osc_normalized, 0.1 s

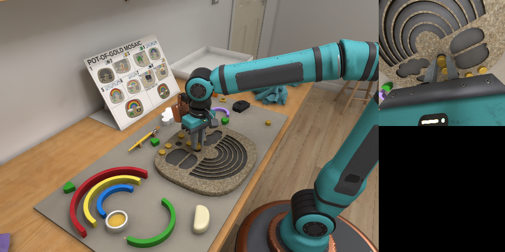R 415 263 60, 0 1 -100, -1 100 1, 21. Camera -124 783 645, 61 -55 -57, -65 -76 2

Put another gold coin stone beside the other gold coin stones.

[-0.006, 0.000, -0.007, 0.000, 0.000, 0.000, 1.00]
